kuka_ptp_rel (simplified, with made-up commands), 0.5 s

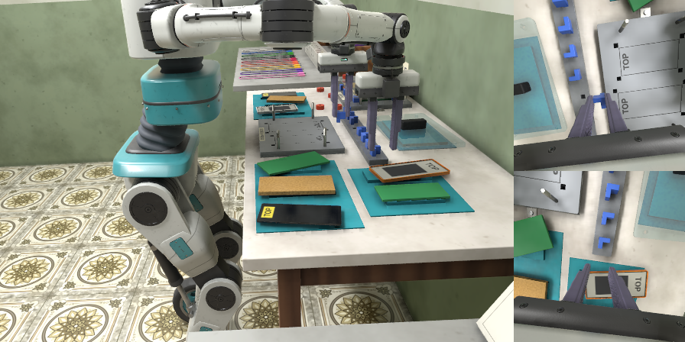R joints 95 41 -102 86 -86 82 -46, 523 -234 60, 0 0 -100, 100 1 0, 39. L joints 100 14 -108 86 -79 76 -20, 472 32 63, 0 0 -100, -100 -2 0, 23. Torso joints 343. Base. Camera 247 -1225 437, -2 92 -40, 100 0 -5

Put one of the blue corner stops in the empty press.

R: PTP_REL {A1 -0.60, A2 -5.19, A3 0.63, A4 -0.57, A5 -0.13, A6 -0.05, A7 4.67}
L: PTP_REL {A1 4.11, A2 1.07, A3 -4.24, A4 7.55, A5 1.77, A6 -4.38, A7 60.04}
L: GRIP(17.8)
